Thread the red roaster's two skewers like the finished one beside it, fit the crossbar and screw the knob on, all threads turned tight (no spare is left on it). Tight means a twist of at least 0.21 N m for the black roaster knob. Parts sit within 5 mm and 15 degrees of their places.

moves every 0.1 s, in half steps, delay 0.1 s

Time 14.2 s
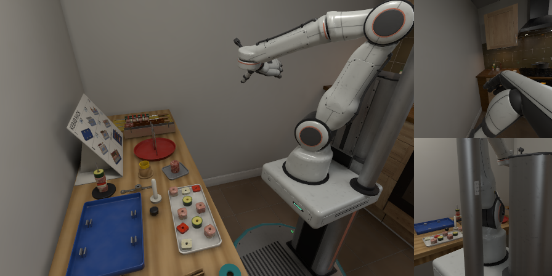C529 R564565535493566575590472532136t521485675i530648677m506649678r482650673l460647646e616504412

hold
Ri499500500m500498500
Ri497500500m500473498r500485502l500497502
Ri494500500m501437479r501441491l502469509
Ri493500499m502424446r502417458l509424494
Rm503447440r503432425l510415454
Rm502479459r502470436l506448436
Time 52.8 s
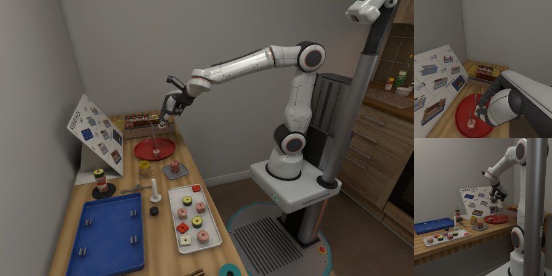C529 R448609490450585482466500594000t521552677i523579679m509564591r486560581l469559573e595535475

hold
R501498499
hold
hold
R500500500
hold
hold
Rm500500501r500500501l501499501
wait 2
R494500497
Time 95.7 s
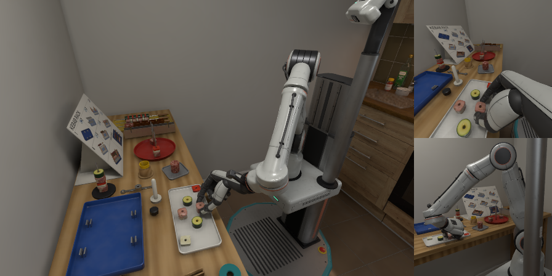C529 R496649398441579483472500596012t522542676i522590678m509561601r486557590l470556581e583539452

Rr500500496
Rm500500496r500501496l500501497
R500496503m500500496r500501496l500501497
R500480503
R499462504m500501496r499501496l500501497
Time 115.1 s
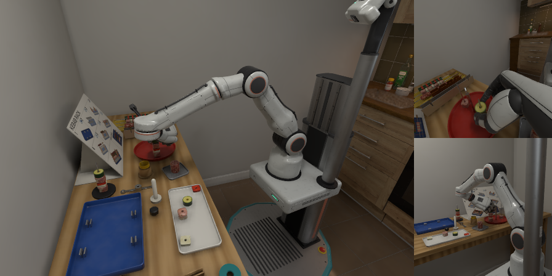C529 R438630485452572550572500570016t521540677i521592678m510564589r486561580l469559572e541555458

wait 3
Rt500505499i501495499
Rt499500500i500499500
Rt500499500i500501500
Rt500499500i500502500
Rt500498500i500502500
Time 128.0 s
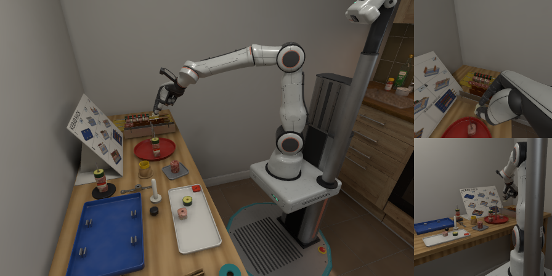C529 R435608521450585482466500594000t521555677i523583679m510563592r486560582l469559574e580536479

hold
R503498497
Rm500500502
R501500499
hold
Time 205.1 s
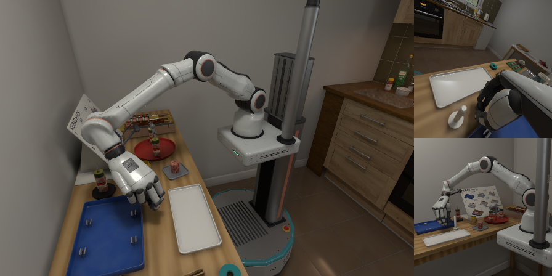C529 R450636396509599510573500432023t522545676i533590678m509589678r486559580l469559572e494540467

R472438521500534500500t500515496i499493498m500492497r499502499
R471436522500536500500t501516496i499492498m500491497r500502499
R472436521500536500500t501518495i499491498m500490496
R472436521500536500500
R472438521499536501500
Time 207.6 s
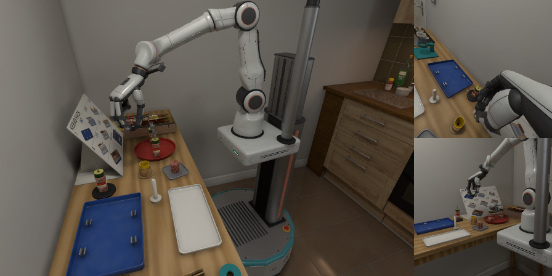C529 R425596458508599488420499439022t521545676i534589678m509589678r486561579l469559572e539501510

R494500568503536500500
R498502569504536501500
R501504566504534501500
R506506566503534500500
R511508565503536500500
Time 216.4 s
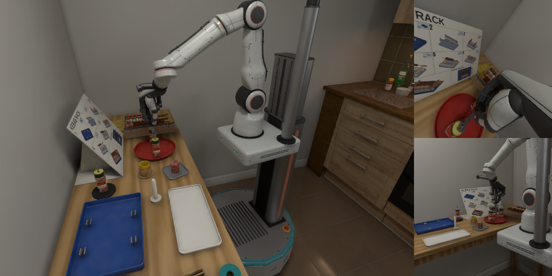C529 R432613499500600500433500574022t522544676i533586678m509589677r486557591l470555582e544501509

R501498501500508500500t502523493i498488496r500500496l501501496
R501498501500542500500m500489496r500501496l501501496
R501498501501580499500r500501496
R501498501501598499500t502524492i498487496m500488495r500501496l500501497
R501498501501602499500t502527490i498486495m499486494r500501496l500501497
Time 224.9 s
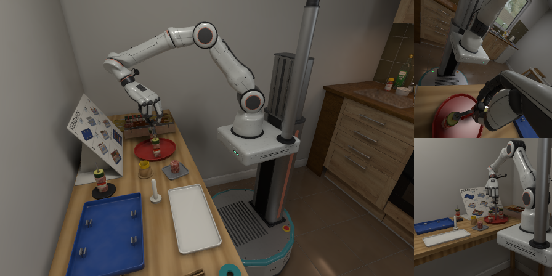C529 R432613499501600500592499462026t524543677i535590678m509591678r486560580l469559572e498519510

Rt498494499i499507500m500506500r500499502l500499502
Rt497493499r500496505l501496504
Ri499504500m500503500r500498508l501497507
Rt499498500r500499505l501499504
R501498501500486500500t500497500i500503500m500503500r500500503l501500503
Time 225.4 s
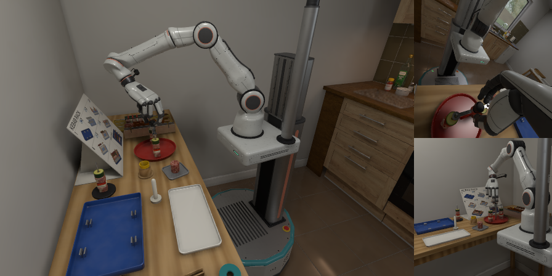C529 R433613499500600500593500463040t522535676i534597678m509597678r486558587l469556579e498519510

R501500501500448500500t500495500i500505500m500505500r500500503l500500502
R501500501499412501500l500500502
R503498500500398500500r500500503l500500502
R503498500501396501500i500501500r500500503l501500502
R503498500501396501500r500500503l501500502
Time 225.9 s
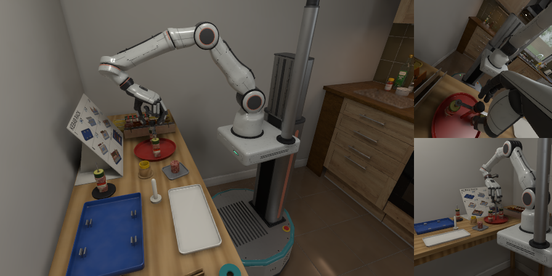C529 R432613499500600498593501536050t521531676i534602678m509602678r486557591l469556582e500518502

R503498503503396500500r500500503l501500503
R501498501503398500500
R501498501501398501500
R501496501501396501500
R503496500501398501500t500503500i500495500m500496500
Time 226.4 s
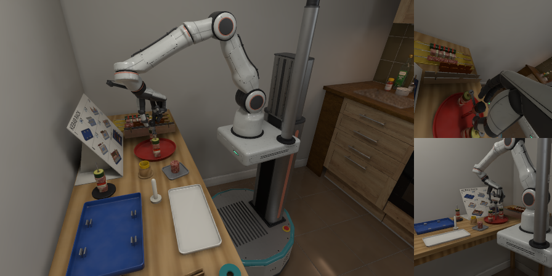C529 R432613499501600499521501598050t521531676i534602678m509602678r486557594l470556585e519508499

R503496500499398501500t500504500m500495500
R503496503499398501500
R503496503500400503500t500503500i500498500
R503498500500404503500t500505499i500496499m500497499r500500499l500500499
R503498500497412503500t500500501i500499500m500499500l500499500
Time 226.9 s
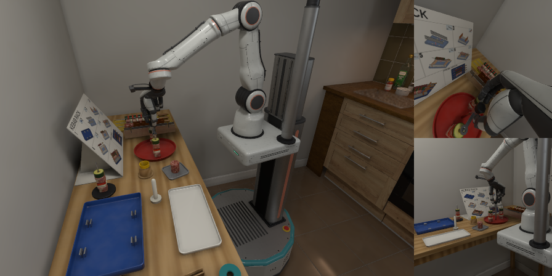C529 R433613499502600500432501574039t522536676i534596678m509596678r486557594l470556585e544501509

R503498500497422503500t500504499i500498499m500497499l500500499
R501496501497438503500t500499501i500502501m500501501l500500501
R501496501499466504500i500502500
Rr500500501
Rl501500500
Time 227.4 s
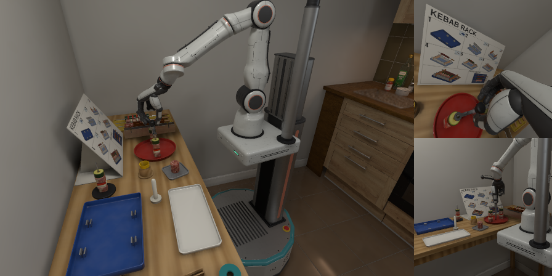C529 R433613499501600500407500537039t522536677i534596678m509596678r486557593l469555585e553500513

hold
hold
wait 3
R501500501500506500500
R501500501500510500500t500504500i500498501m500497500
Rt500506500i500496501m500494500
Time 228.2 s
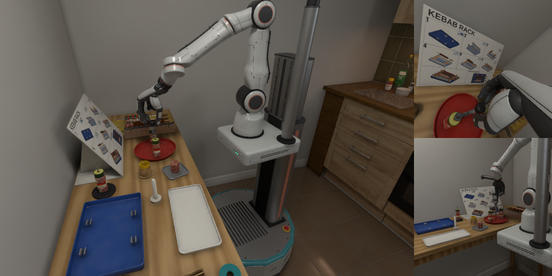C529 R433613499500600500409500541038t522537677i534597678m509596678r486557594l470555585e554500513

Rt500506500i500495500
Rt500505500i500493500m500494500
Rt500505500i500493500m500494500
Rt499500500i500494500m500499500
Ri500493499m500500499
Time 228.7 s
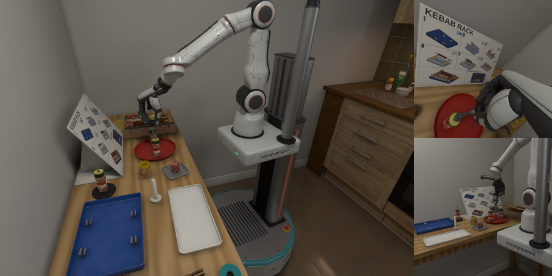C529 R433613499500600500409500541025t521541677i534587679m509589679r486557594l470555585e553500513

Rt500510497i499495498m500494497r500500499l500500499
Rt502523493i498490496m499488495r500500496l500500497
Rt503531490i497487495m499485494l501500496
R501498501500506500500t503527491m499487495r500500496l501501496
R501498501500538500500r500500496l501501496
R500498500501572499500r499500496l501501496
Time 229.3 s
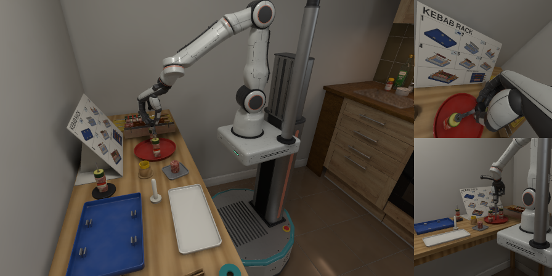C529 R433613499500600500415500552021t522544676i534586678m509588678r486557588l470556580e551500512

R500498500501588499500t502529490i498486495m499486494r499501496l500501497
R500498500501598499500t503532489i497484495m499484494r500501496l500501497
R501498501501600499500t503536487i497482494m500482493r500501496l500501497
R501498501501600499500r500501496l500501497
R503498500500600497500t503536486l500501497
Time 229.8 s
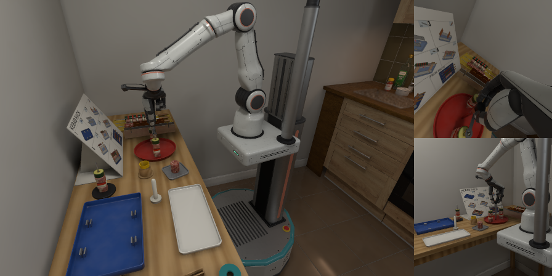C529 R433613499499600500480500598021t522544677i534586678m509587678r486558583l470558575e533503504

R501498499500600497500r499502498l500501498
R501498499500600497500
R503498500500600497500
R503498500497600497500i496482493m498482491r500502499
R503498500499600499500
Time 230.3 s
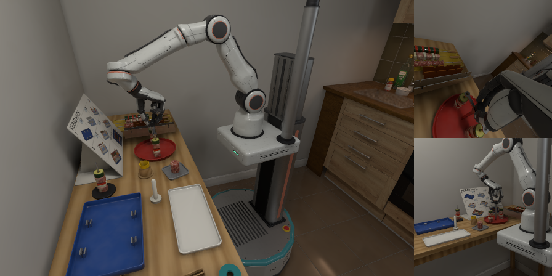C529 R433613499500600501570499572021t522545676i535586678m510588678r486560580l469559573e509513498

R503498500499600499500
R504498498497598500500
R503498497497598500500
R503496497497600500500t503532488i497483494m499484493
R503496497497568500500t501515496i498492498m500493498
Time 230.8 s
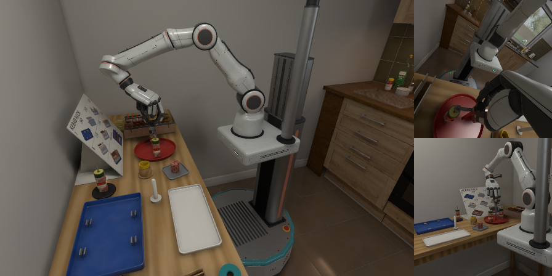C529 R433613500501600501596499474020t523545676i534587678m508587678r486561580l469559572e497520509

R504496496497526503500t499500500i499500500m501500500
R504496496497504503500t499499500i500501500m500501500
Rt499499500i500501500m500502500
Rt499499499i500502499m499502499
Rt499498499i500503499m500504499
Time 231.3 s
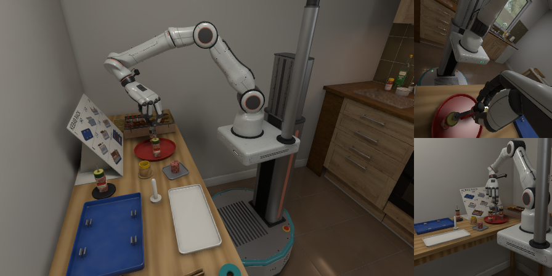C529 R433613499501600500592499462027t523541677i534589679m509589678r486561580l469559572e498519510

Rt498493499i499509499m500507500r500497504l501498505
Rt498493500i499507500r500496506l500498504
Rt499497500r500499507l501498508
Rt500499500i500501500m500502500r500499504l501499506
R501500501500468500500t500496500i500505500m500506500r500500503l500500504
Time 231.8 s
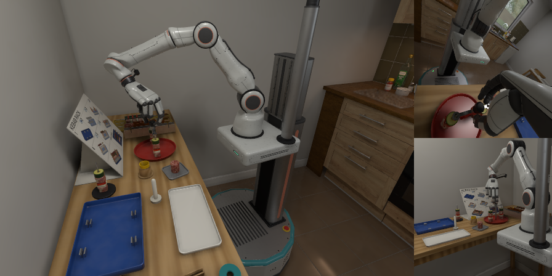C529 R433613499500600500593500463040t521535676i533597678m509596678r486558587l469556580e498519510

R501500501500426500500r500500503l500500502
R501500499500404500500r500500503l500500502
R503498500501396501500r500500503l501500502
R504498501501396501500r500500503l501500502
R503496500503396500500r500500503l501499501
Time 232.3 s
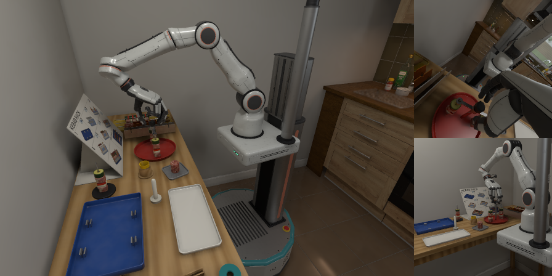C529 R433613499500600499593501536050t521531676i533602678m509602678r486558591l469556584e499519503

R501496501503396500500r500499502
R501498501501396501500
R501498501501396501500
R501496501501396501500m500499500
R501496501501396501500t500504500i500496500m500495500
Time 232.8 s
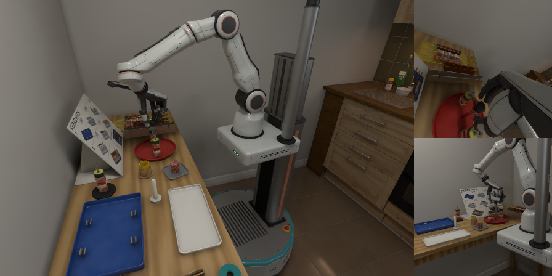C529 R433614499501600499521501598050t521531676i533602678m509602678r486557594l470555584e516509499

R501496501499398501500
R501496501499400501500t500504500i500496500
R501496501500402503500t500501500i500499500
R503498500500408503500t501512498i499495499m500494498r500501497l500501498
R503498500497416503500t500502500i500499500m500498500r499500500l501500500
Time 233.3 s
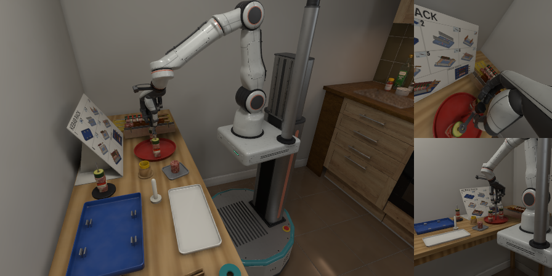C529 R433613499502600500432501574041t521535676i533598678m509597678r486557594l470555584e541501508

R501496501497428503500t501511498i500494499m500495498r500500498l500500498
R501496501499452504500t499495501i501502501m500503501r500500502l500500501
R501496501l500500501
Rt499493501
Rt500497501
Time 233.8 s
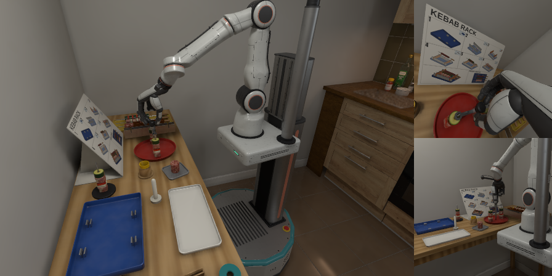C529 R433613499500600500407500537037t521538676i534596678m509596678r486557594l470556584e554500513

R499498501500500500500t500499500
hold
hold
R503500500
hold
hold
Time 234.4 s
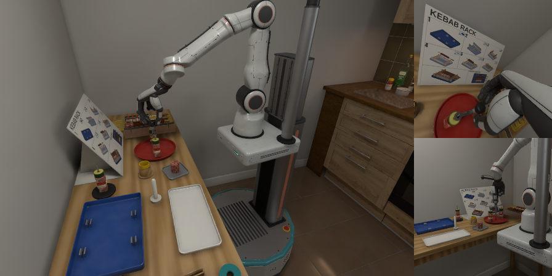C529 R433613499500600500407500537039t521536676i534597678m509596678r486557594l470555584e554500513

hold
R500500500499496501500
R501500499499494501500t500502500i500496500m500497500
R503498500500496500500t500504500i500494500m500495500
R503498500500498500500i500494500
Rt500504500i500494500m500495500
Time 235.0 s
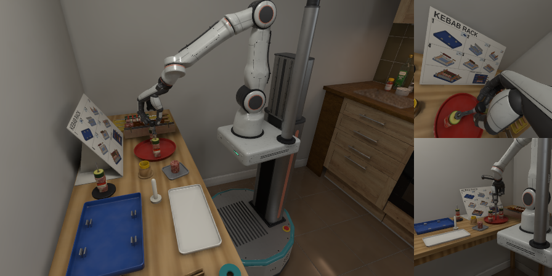C529 R433613499500600500406500534031t521539676i534591678m509592678r486557594l470555584e555500513

R501500501t500503500i500494500m501500500
Rt500503501i500494500
Rt500504500i500499499
Rt500504500i499500499
Rt500501500i499496499m499499500
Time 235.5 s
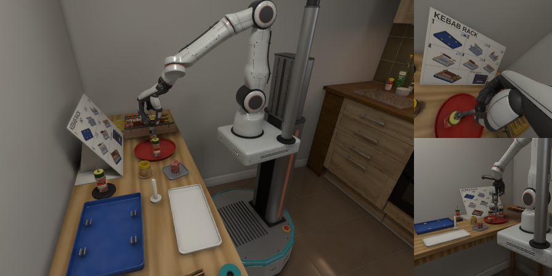C529 R433613499500600500406500534026t521544677i534589678m510592678r486557594l470555584e555500513

Rt501513497i498489498m499493498r500500498l501500498
Rt502523493i498484496m499488496r500500496l501500496
Rt502527491i497483495m500487495r500500496
R501500501500504500500t503529489i497482493m500487494r500500496l501501496
R501500501500532500500t502524492i497485495m500490496r500500496l501501496
R501500501501560499500t502523492r500500496
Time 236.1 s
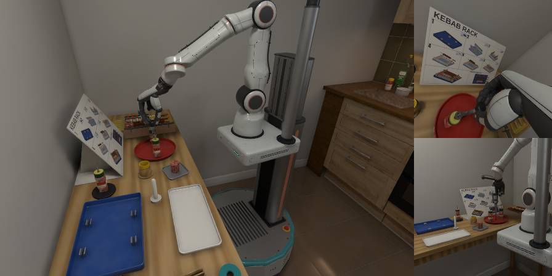C529 R433613499500600499408500538021t521546676i535586678m509590677r486557589l470556579e553500513

R501500501501576499500t503526491i496484494m499488495r500501496l500501497
R501500501501586499500t503529489i496482493m499486494r500501496l500501497
R501500501501594499500t504533487i496480492m499485493r500501496l500501497
R504498501501600496500i496480493r499501496l500501497
R504498501501604496500r499501497
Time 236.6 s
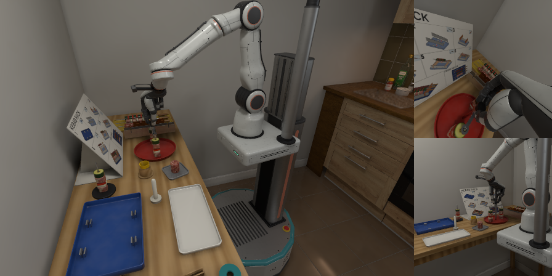C529 R433613499499600499454500589021t521546676i535586678m509590677r486558583l470558575e538502506

R504498501500602497500r499502498l500501498
R507498501500602497500
R507498501500602497500
R506498500498604496500r500502499
R506498500497602497500
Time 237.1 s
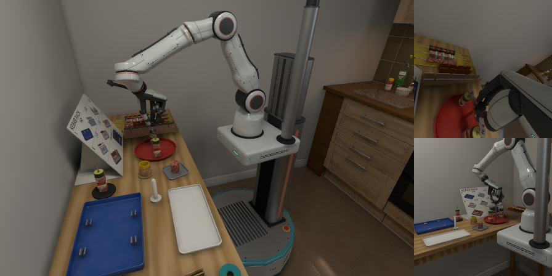C529 R432613499499600501558500582021t522546676i535587679m509590677r486560580l469559572e508514499

R506498497497602497500
R506498497497604497500
R506498497497604500500
R506498497497602500500
R504496496497592500500t501523492i497485495m500490496
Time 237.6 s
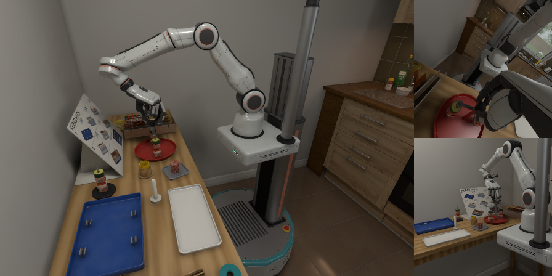C529 R433614499500600502600500496020t522546676i535587679m509590677r486561579l469559572e497520507

R503496494496554502500t500507498i499496499m500497499
Rt499500500i500501500m500501500
Rt500499500i500501500m500502500
Rt499499500i499502500m500502500
Rt499499499m500503500
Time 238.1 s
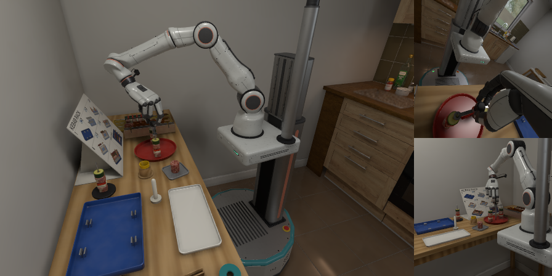C529 R433613499501600501593500462025t523543677i536589679m509591677r486561579l469559572e498519510

R503498500499500501500t499495499i499507499m500506500r500499502l500499502
Rt498493500i499509499m500506501r500498506l500499504
Ri499507499m500503501r500498505l501497508
Rt499497501i500502500r500498509l501499506
R504498501500488500500t500496500i500502500m500502500r500500506l500499503
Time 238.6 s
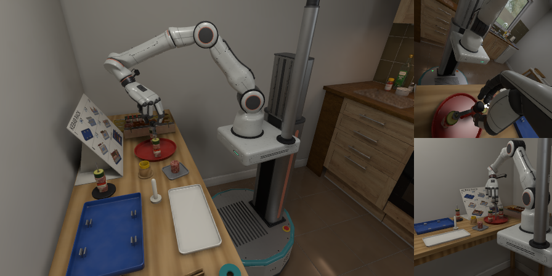C529 R433613498500600500593500462040t522536676i534598678m509598678r486559584l469557576e498519510

R504500501500452500500t500495500i500504500m500505500r500501505l500500502
R503500500499416501500r500500503l501500502
R501500499500398500500i500502500l501500502
R501498501503398500500r500499502l501500502
R501498501503396500500r500499502l500500502
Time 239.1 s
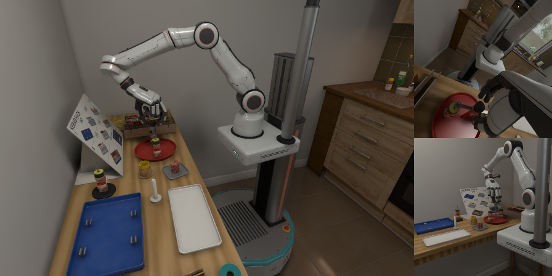C529 R433613499500600499597501525050t521531676i534602678m509602678r486558592l470556582e500518502

R503498500501396501500l500500502
R503498500501398501500l500499502
R501496501501396501500
R501496501501396501500
R501496501501398501500t500503500i500497500m500496500
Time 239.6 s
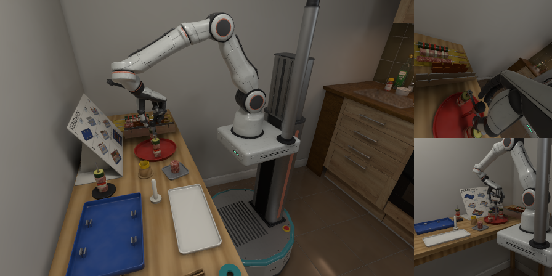C529 R433614499500600499533501594050t521531676i534602678m509602678r486557594l469555585e519508499

R501496501501396501500t500505500i500495500m500495500
R503498503500396503500i500495500m500495500
R504498501500400503500t500503499i500498499m500498499r500500499
R503496500499404501500t500501500i500499500m500499500r499500500
R503496500497412503500t500505499i499497499m500497499r500500499l501500499
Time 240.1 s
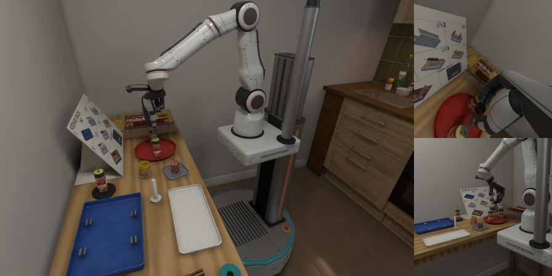C529 R433614499502600500440501580040t522536676i534597677m509597678r486557594l469555585e543501509

R501498501497422503500t501514497i499492499m500492498r500500496l501501497
R501498501499434504500t500498500i500501500m500501500r500500501l501500500
R501496501499464504500t499495501i501503501r500500502
Rt499493502r500500502
Rt499498501
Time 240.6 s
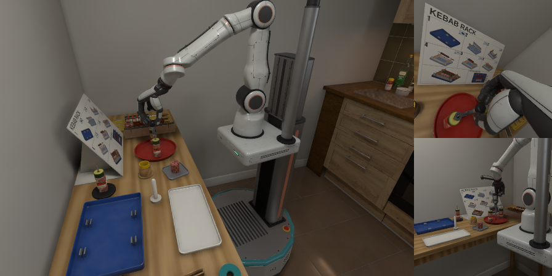C529 R433613499501600500407501537036t522538676i534596678m509595677r486557594l470555584e554500513

hold
Rt500501500
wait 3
R500500500500504500500
R501500499500508500500t500503500i500497500m500498500
R503500500500506500500t500505500i500495500m500496500
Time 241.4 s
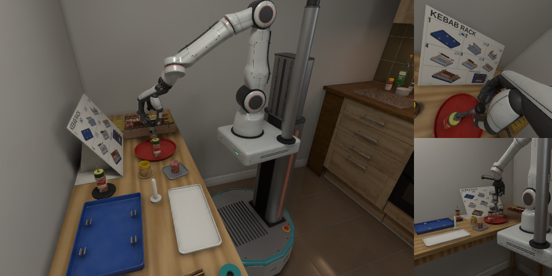C529 R433613499500600500408500539039t521536677i534596678m509597678r486557594l470555584e554500513

Rt500505500i500495500m500496500
Rt500505500i500495500m500496500
Rt500504500i500495500m500496500
Rt500504500i500495500m500496500
Rt500499500i500495500m500496500
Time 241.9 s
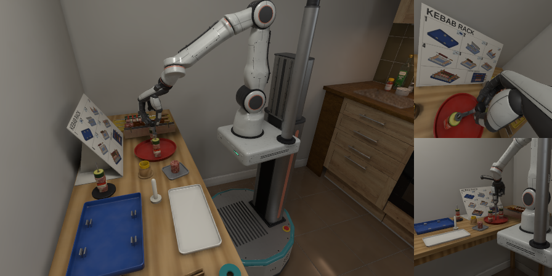C529 R433613498500600500409500541026t521542677i534589678m509591678r486557594l470555584e554500513

Rt500507498i499497499m500498499
R500500500t502521494i498491497m499492497r500501496l500501497
Rt503533488i497486494m499487494r500500496l501500496
R500498500500508500500t504536487i497484494m499485494r500500496l501501496
R500498500501540499500i497483494m500485494r500500496l501501496
R499498501501574499500r500500496
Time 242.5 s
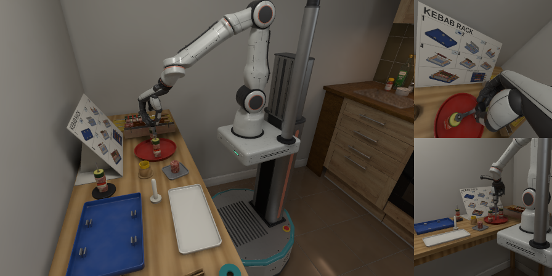C529 R433613498500600500415500552021t521545676i534587678m508589677r486557589l470557579e551500512

R500498503501592499500m500484493r500501496l500501497
R501498501503598500500r500501496l500501497
R501498501501602499500
R501498501501602499500r499501496l500501497
R501498501500602497500
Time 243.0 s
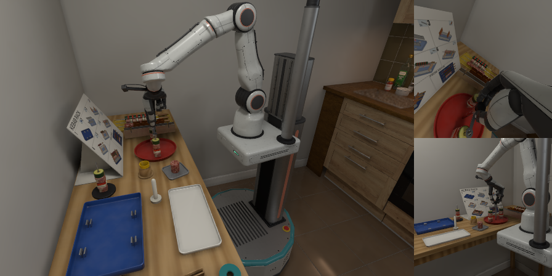C529 R433614498499600500491500600021t521545676i534587678m509589677r486558583l470558575e528505502

R501498501500602497500
R503498500500602497500r500502498l500501498
R503498500500600497500
R503498500500600497500
R504498498499600499500
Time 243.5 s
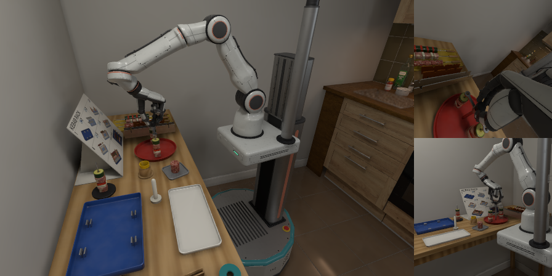C529 R433614499499600501577500563021t522546676i534587678m509589677r486560580l469560572e505516499

R504498498497600500500
R504498498497598500500
R503496497497598500500
R504496496497596500500t502529490i497484495m499487495r499501499
R504496496497566500500t501513497i499493498m499494498r500501500
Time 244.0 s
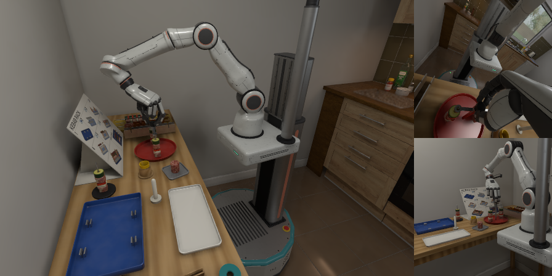C529 R433614499500600502598500482021t522546676i534587678m509588677r486560580l469560572e498520506

R504496496496524502500t499500500i500501500m500501500r500499500
Rt500499500r500499500
Rt499499500i499502500m500502500
Rt499499499i500502500m500503500
Rt499497499i500505500m500505500r500500501l500500501
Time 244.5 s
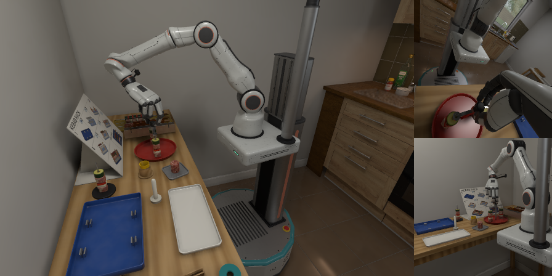C529 R433613498500600500592500462027t523542677i534590678m509590678r486560580l469560572e499519510

R503500500500498500500t498494499i500507499m500506500r500500505l500499502
Rt498494500i499505500r500499505l501497507
Rt499497500r500498510l501498505
R503498503500496500500t500498500i500502500m500502500r500498507l501498507
R503498503499464501500t500495500i500505500m500506500r500499507l501499506
